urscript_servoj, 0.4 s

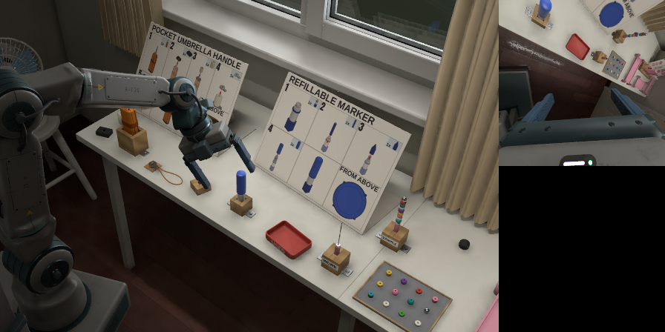R joints 24 0 -10 116 -33 52 -25, 359 -319 996, -2 -51 -86, 17 -85 50, 110. Torso joints 377. Camera -590 -659 1887, 73 22 -65, 29 -96 0
servoj([0.4174, -0.0059, -0.1780, 2.0281, -0.5801, 0.9058, -0.4422])
rq_move(0)
set_torso([0.377])

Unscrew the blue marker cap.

servoj([0.3455, 0.1274, -0.3011, 1.9080, -0.3642, 0.9739, 0.1302])
